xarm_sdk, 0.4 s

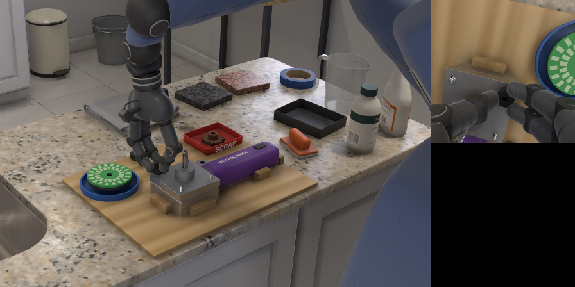R 703 59 1015, -10 -8 -99, 98 14 -11, 9, tips 0 -17 176, 15 14 177, -15 16 177. Base. Camera -369 880 1784, 65 -60 -47, -66 -75 4
arm.set_servo_cartesian([703.0, 58.9, 1015.5, -173.6, 3.9, 98.3])
arm.set_gripper_position(49)
arm.move_thumb(0.0, -16.5, 175.9)
arm.move_index(15.2, 13.9, 176.8)
arm.move_middle(-15.2, 15.7, 177.3)
base.move(0.0, 0.0, 0.0)

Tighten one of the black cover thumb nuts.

arm.set_servo_cartesian([704.0, 59.7, 1025.3, -172.6, 2.8, 108.5])
arm.set_gripper_position(32)
arm.move_thumb(0.0, -16.6, 176.1)
arm.move_index(15.2, 15.2, 178.2)
arm.move_middle(-15.2, 15.2, 177.8)
